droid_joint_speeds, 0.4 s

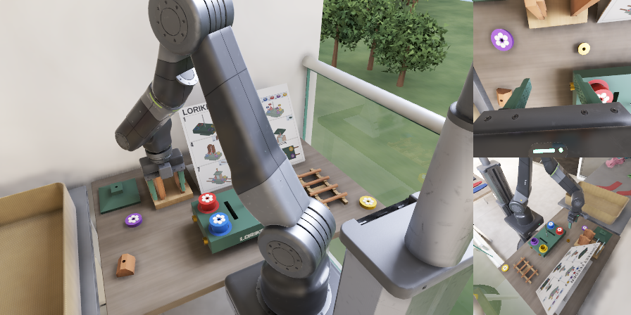R joints -33 33 99 0 48 33, 455 175 133, 0 0 -100, 0 -100 0, 72. Torso joints 470. Base. Camera -294 258 738, 76 -31 -57, -41 -91 -6

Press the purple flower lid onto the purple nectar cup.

[-0.18, 0.48, -0.49, 0.00, 0.01, 0.18, 0.34, 0.000, 0.000, 0.000, 0.000]
